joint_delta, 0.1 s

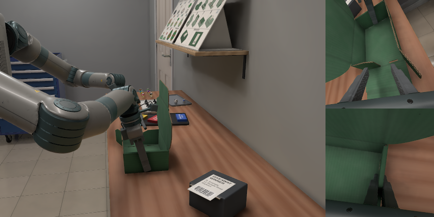R joints 67 21 -86 100 -127 84 71, 617 -31 820, 26 3 -97, 15 -99 0, 9. L joints 25 58 -40 117 -110 51 -49, 564 231 860, 40 -57 -72, -91 -13 -40, 62. Torso joints 733. Base. Camera 667 -987 1298, 1 96 -27, 100 -1 -1

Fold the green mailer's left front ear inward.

R498499499497501497499491 L529562519569580574564500 B500500500
